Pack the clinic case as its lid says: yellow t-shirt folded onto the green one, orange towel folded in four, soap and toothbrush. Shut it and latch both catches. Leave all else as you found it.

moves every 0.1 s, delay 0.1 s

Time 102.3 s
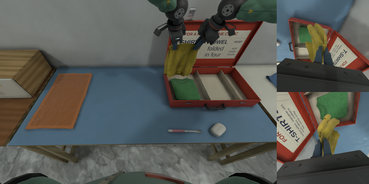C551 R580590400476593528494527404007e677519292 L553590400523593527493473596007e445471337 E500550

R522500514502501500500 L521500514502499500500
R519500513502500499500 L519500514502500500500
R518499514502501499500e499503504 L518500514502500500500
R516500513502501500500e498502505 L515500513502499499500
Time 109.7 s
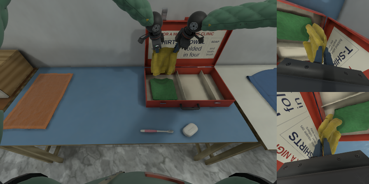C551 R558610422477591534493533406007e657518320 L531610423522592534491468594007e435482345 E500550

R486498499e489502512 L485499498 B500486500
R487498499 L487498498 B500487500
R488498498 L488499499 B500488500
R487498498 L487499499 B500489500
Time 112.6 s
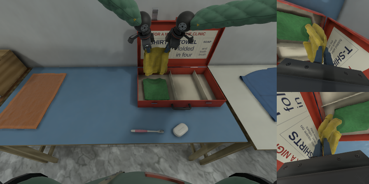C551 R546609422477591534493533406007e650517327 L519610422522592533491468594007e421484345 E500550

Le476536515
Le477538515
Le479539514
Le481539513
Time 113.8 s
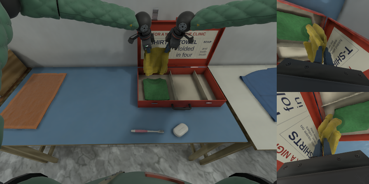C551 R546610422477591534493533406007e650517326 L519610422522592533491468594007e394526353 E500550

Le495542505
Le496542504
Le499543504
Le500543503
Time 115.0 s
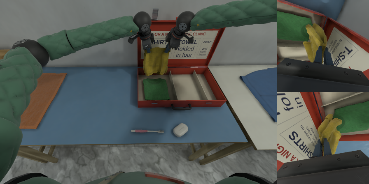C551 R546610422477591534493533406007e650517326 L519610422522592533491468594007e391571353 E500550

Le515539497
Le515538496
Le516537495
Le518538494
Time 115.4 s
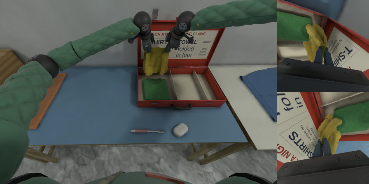C551 R546609422477591534493533406007e650517326 L519610422522592533491468594007e396591351 E500550

Le520536494
Le521536493
Le522533493
Le524532493
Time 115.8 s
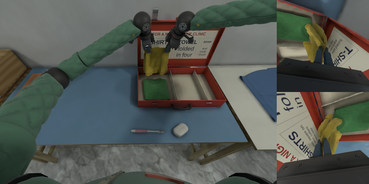C551 R546610422477591534493533406007e650517326 L519610422523592533491468594007e404606347 E500550

Le525531492
Le527530491
L499498500e525525492
R499499501 L499499501e516513497
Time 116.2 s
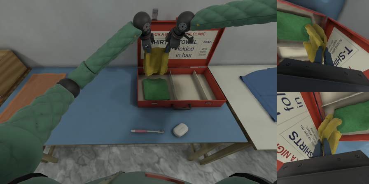C551 R546610422477591534493533406007e650517326 L519610422523592533491468594007e411617344 E500550

R499500504 L499499503
R499500506 L500499506
R499500507 L500501507
R500502508 L500502507
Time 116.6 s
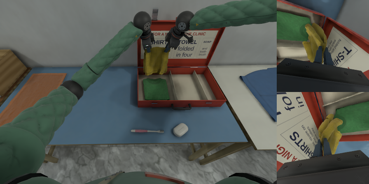C551 R546610425477591533493533406007e649517328 L519611425522592533491468594007e415619344 E500550

R500504507 L500502507
R499505505 L500504505
R499507502 L500507502
R499511498 L499511498
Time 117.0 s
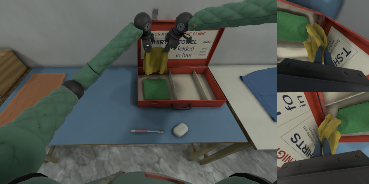C551 R546613428477592533493533406007e648519329 L519613428522592533491468594007e415620344 E500550

R499513495 L499513495
R499513491 L499513491
R499512488e498508504 L499512488
R499510484e499506503 L499510485
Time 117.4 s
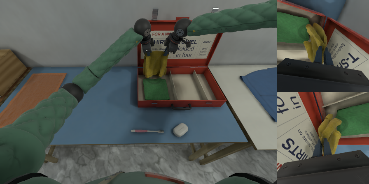C551 R546620425477591534493533406007e648522329 L519620425522592534491467594007e414623341 E500550

R499509482e500506502 L499509482
R499509481500500500500e502510501 L499509481
R499509481e506519500 L499510481
R499510481e510524498 L499509482
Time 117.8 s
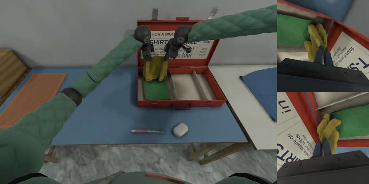C551 R546625417477592533493533406007e652525328 L520624417522591534491467594007e411628337 E500550

R500509483 L499510483
R500510484 L499510483
R498509484 L499509483
R498510482e504520500 L499510483
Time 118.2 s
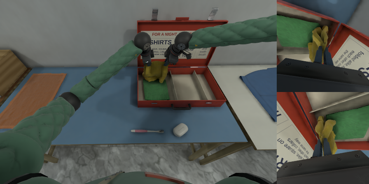C551 R546630410477591533493533406007e655530326 L519630410522591534491467594007e409633333 E500550

R499510483e507524498 L499510484
R500510484e506518498 L500510483
R500509484 L499510484
R499510483500500500500 L498510484
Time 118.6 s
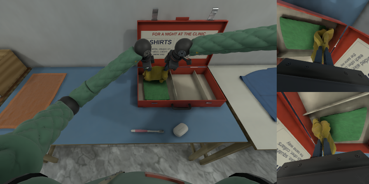C551 R546634404477591533493533406007e658536324 L519634403522591534491467594007e407637330 E500550

R499511483e505521498 L498511484
R499511484e506527497 L499511484
R500512484 L500511484
R499512484 L500511484
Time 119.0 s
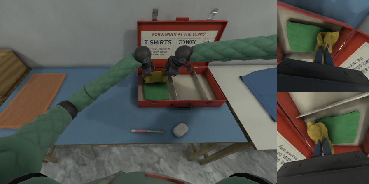C551 R546640397477592533493532406007e662544321 L519640397522592534491467594007e405641326 E500550

R498511484 L499511484
R499511485e504519497 L499511485
R499511485e505524496 L499512485
R499512485 L499512485
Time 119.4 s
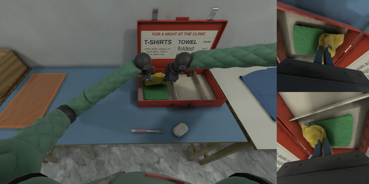C551 R546645391477592533493532406007e664551319 L520645391522592534491468594007e403644322 E500550

R499511485 L499511485
R499513485 L499513485
R499512485e503520496 L499512485
R500512486e504524494 L499511486
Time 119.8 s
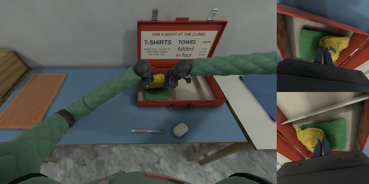C551 R546651385477592533493532406007e666557317 L520652385522591534491467594007e401648317 E500550

R500512486e503520495 L500512486
R499511487e502521495 L500511487
R499510487e503524493 L499510488
R499508489e502521494 L498508489
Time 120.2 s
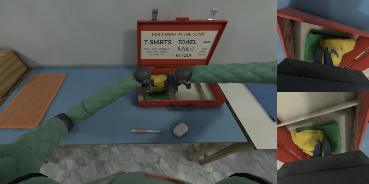C551 R546657379477592533493532406007e668566313 L520657379522591534491467594007e400651313 E500550

R499507490e501518495 L499508489
R498507490e501515496 L498510489
R497498500e499500502 L497498499500500500500 B500500500
L497498500
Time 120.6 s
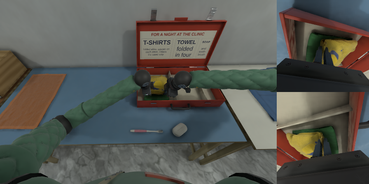C551 R545660377477591533492532406007e667571312 L518658378522591534491467594007e397652312 E500550

hold
hold
hold
hold
Le499494507
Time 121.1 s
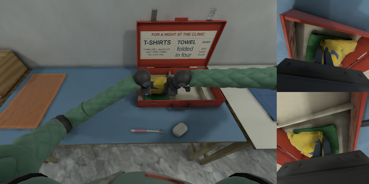C551 R546659378477591533493532406007e668570313 L519658378522591534491467594007e398652313 E500550

R499498499 Le496489511
Le495487512
hold
hold
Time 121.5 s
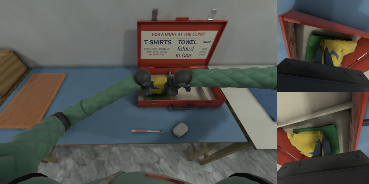C551 R546659377477592533493532406007e669569312 L520658378522591534491467594007e397648315 E500550

hold
hold
hold
L499499499
hold
